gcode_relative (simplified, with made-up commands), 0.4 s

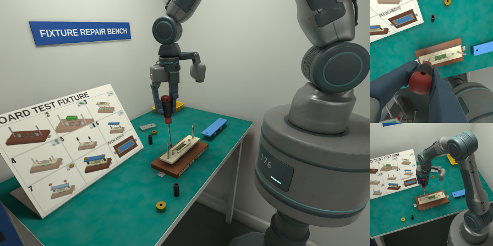R 421 -235 220, -1 1 -100, -99 -10 0, 30. Base. Camera 589 408 483, -29 -85 -43, -95 32 0

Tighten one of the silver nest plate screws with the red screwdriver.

G91 G1 X-1.9 Y13.9 Z-2.7 A-0.2 B-0.1 C11.7 S21.3
